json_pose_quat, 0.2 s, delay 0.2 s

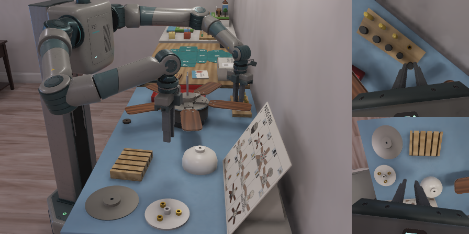R 605 -400 197, 0 0 -100, -4 100 0, 28. L 723 258 66, 0 0 -100, 87 -50 0, 23. Base. Camera 994 -1384 771, -31 85 -43, 94 34 -1
{"right": {"position": [0.605, -0.400, 0.197], "rotation": [0.002, 0.018, -1.000, 0.000], "gripper": 0.028}, "left": {"position": [0.723, 0.258, 0.066], "rotation": [0.000, -0.866, -0.500, 0.000], "gripper": 0.023}, "base": [0.000, 0.000, 0.000]}

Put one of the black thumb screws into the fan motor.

{"right": {"position": [0.604, -0.400, 0.198], "rotation": [0.001, 0.018, -1.000, 0.000]}, "left": {"position": [0.655, 0.233, 0.142], "rotation": [0.001, -0.819, -0.574, 0.003], "gripper": 0.000}}
